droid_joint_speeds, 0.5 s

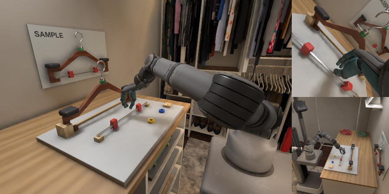R joints -75 67 -105 116 93 65 -50, 511 39 919, 6 0 -100, 100 0 6, 12, tips 13 29 104, 18 52 105, 3 53 105. Torso joints 430. Base. Camera 163 520 1166, 45 -83 -33, -88 -48 0

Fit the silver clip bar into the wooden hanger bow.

[-0.04, 0.02, 0.01, 0.02, 0.01, -0.03, 0.03, 0.79, -0.003, -0.020, 0.006, 0.000, 0.010, 0.005, 0.000, 0.002, 0.003, 0.000, 0.000, 0.000, 0.000]
